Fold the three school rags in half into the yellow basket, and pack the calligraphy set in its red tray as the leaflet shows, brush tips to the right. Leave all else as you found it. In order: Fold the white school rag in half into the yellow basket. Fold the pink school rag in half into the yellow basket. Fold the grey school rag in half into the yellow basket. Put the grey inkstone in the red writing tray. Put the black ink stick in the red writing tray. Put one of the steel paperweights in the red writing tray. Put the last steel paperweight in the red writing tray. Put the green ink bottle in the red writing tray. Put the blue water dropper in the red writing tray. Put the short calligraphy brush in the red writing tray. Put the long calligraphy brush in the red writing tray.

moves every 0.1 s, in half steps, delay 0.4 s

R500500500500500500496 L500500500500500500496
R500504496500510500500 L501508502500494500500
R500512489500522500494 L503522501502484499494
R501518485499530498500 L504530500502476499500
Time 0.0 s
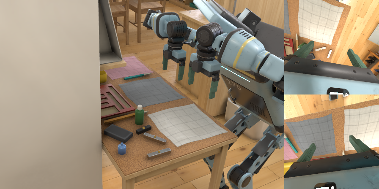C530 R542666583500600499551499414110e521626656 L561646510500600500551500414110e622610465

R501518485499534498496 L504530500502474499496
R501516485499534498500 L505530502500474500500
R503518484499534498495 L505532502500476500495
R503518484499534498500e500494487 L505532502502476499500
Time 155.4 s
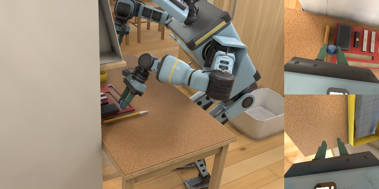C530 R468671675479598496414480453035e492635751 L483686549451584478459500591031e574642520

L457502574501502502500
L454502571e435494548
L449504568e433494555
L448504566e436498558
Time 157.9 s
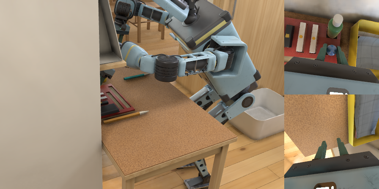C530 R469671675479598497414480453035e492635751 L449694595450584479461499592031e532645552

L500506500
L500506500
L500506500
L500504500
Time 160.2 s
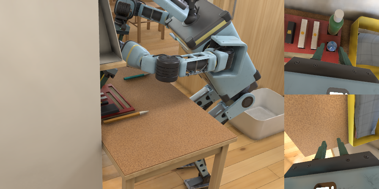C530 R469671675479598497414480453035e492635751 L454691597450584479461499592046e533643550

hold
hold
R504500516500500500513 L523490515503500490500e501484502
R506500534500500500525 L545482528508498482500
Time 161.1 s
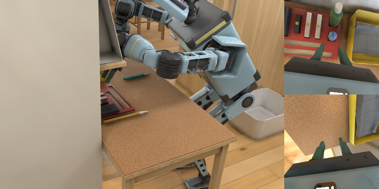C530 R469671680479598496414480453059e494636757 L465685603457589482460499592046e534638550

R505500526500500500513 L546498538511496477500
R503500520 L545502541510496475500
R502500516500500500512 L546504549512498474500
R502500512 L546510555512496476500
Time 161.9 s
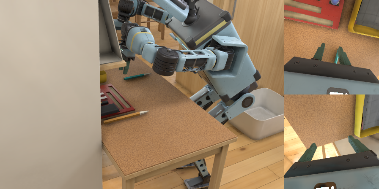C530 R472671691478598496414479453110e499638766 L486683621490599497455499589043e529640557

L529514538512496476500
L523516528508498486500
L518516519
L514516514
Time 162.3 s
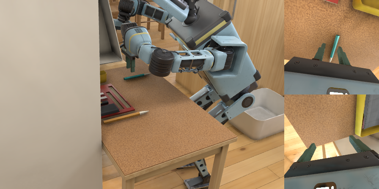C530 R472671692478598496414479453110e500638767 L495686633510599506452499588040e526643563

L508516510
L504510505
hold
hold
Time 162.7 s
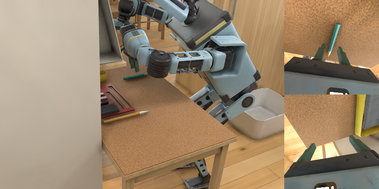C530 R472671692478598496414479453110e499638767 L500689639518598511451500587040e525646565

hold
hold
hold
L499500498
hold
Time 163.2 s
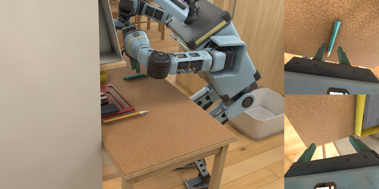C530 R472671692478598496414479453110e499638767 L500691640518598511451500587040e524647565

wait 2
L500514500500500500496
L499526503
L499528503500502500500
L501524502
L500520500
L499516498500500500496
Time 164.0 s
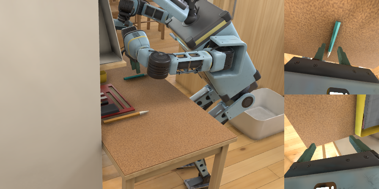C530 R472671692478598496414479453110e499638767 L500693640518598510451500587040e525649565

L500512500
L500508500500500500496
L500504500
hold
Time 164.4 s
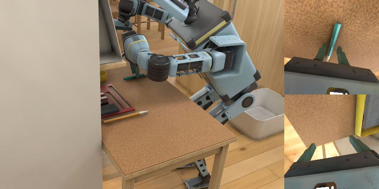C530 R472671692478598496414479453110e499638767 L500698640518598510452500587032e525651565

hold
hold
L500500500500500500496
hold
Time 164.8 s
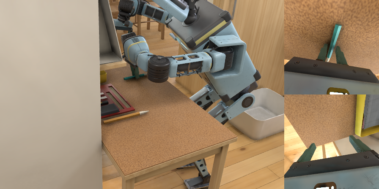C530 R472671692478598496414479453110e499638767 L500699640518598510452500587028e525652565

L500500500500500500496
hold
L500500500500500500496
hold
L500500500500500500496
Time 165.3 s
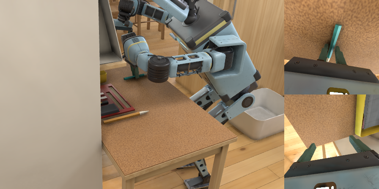C530 R472671692478598496414479453110e499638767 L500699640518598510452500587020e525652565

hold
L500500500500500500496
hold
hold
L500488500
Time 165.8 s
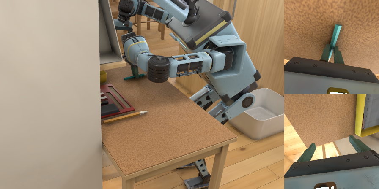C530 R472671692478598496414479453110e499638767 L500699640518598510452500587015e525652565

L500478500
L499474498
L500476496
L498478494
L498482494502498499500
L498484490500486500500
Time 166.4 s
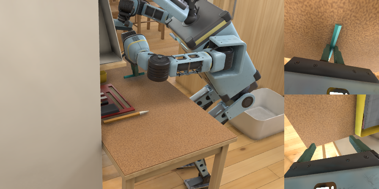C530 R472671692478598496414479453110e499638767 L500696640518598510452500587015e525650565

L498484484501474502500
L495486476501468504500
L494486466502468506500
L493486458501468504500
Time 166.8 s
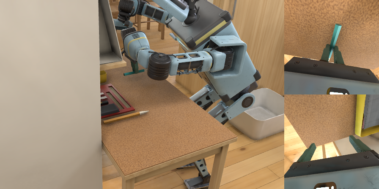C530 R472671692478598496414479453110e499638767 L500691638517598511448499585015e525648563

L491488452501468504500
L491490448500468504500
L491490446500468504500
L490492444501468504500
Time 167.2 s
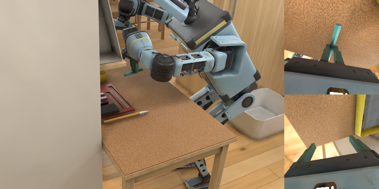C530 R472671692478598496414479453110e500638767 L499688631511598516429496570015e530646555

L488492445501468504500
L489494447501468504500
L488496451500468504500
L489500453500468504500e531496469
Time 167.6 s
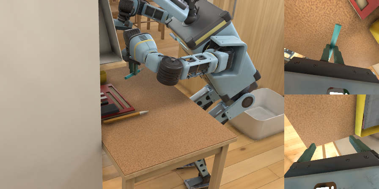C530 R472671692478598496414479453110e500638767 L496686619503598519414493550015e537645545

L489502453501470504500e532494471
L488502451501470504500
L487504449501470504500
L486506450501470504500
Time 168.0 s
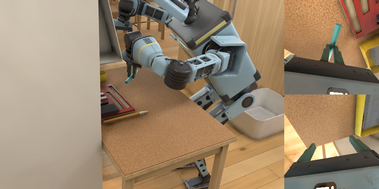C530 R472671692478598496414479453110e499638767 L494685608495598519404490528015e544645538

L486506450500470504500
L486506450500470504500
L486506452501470504500
L484508452501470504500
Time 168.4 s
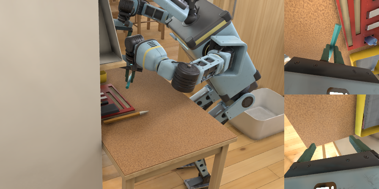C530 R472671692478598496414479453110e500638767 L491686597488598519401487505015e551645532

L485508454501470504500
L485510459500470504500
L483510461500470504500
L481508466501470504500
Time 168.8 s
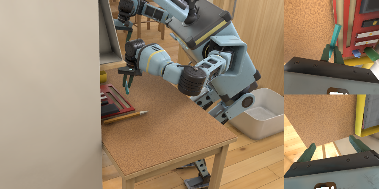C530 R472671692478598496414479453110e500638767 L488687586481597516403484482015e557646528

L481508471501474504500
L482510475501484504500
L483512478
L484514480
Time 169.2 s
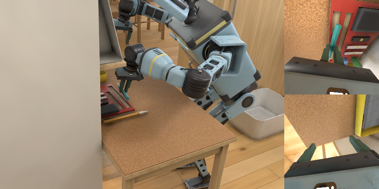C530 R472671692478598496414479453110e500638767 L484689577475596511410482460015e560648526

L485516482
L484516485
L485516488e491498505
L491510493
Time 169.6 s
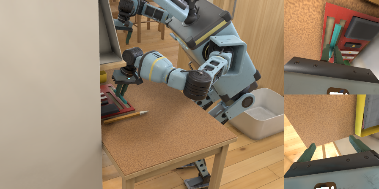C530 R472671692478598496414479453110e500638767 L480692572473596510413481454015e560649526

L497502499
hold
hold
R498500501
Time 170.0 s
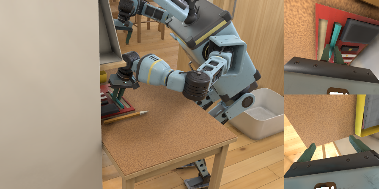C530 R472671692478598496414479453110e500638767 L477695570473596510413481454015e560649526

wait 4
L501500502
hold
hold
hold
L500502500
L500504500
L500504500
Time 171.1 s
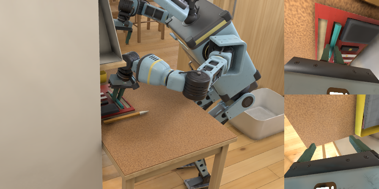C530 R472671692478598496414479453110e500638767 L477695570473596510413480454015e560649526

L500504500
L500504500
L500506500
L500506500500498500500
L500508500
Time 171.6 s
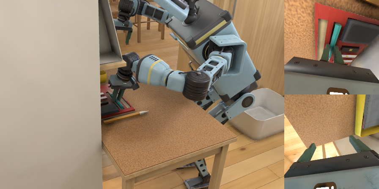C530 R472671692478598496414479453110e500638767 L477696570473596510413480454015e560650526

hold
hold
L500504500
L500500500
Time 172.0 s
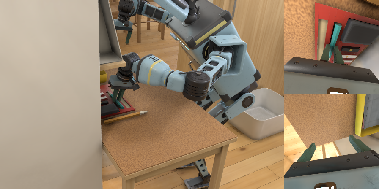C530 R472671692478598496414479453110e500638767 L477696570473596510414480453015e560650526

hold
L500500500500500500510
L500500500500500500508
hold
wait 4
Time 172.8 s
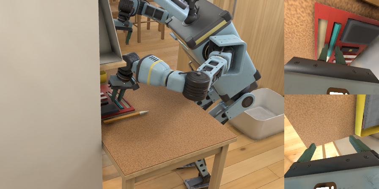C530 R472671692478598496414479453110e500638767 L477696570473596510414480453025e560650526

L503496501
L504490500
L506482500
L509478501
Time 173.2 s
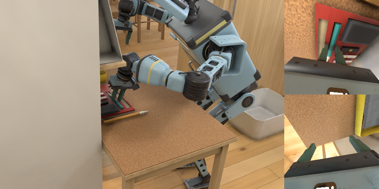C530 R472671692478598496414479453110e500638767 L477696570473596510414480453023e560650526

L511476502
L515478501500500500503
L518480497
L520482497
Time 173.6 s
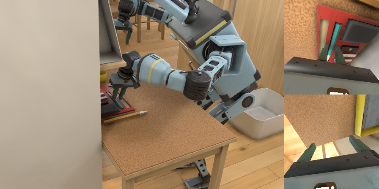C530 R472671692478598496414479453110e500638767 L479693570473596510414480453023e560649526

L513488500
hold
hold
hold
